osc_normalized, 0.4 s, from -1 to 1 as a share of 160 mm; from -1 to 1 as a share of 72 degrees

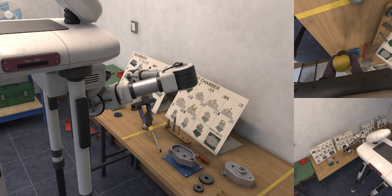R 519 5 118, -1 -57 -82, 100 -2 0, 32. Base. Camera -163 -849 753, 56 71 -43, 80 -60 6

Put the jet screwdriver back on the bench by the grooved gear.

[0.001, 0.170, -0.285, -0.038, -0.001, 0.002, 0.50, 0.000, 0.000, 0.000]
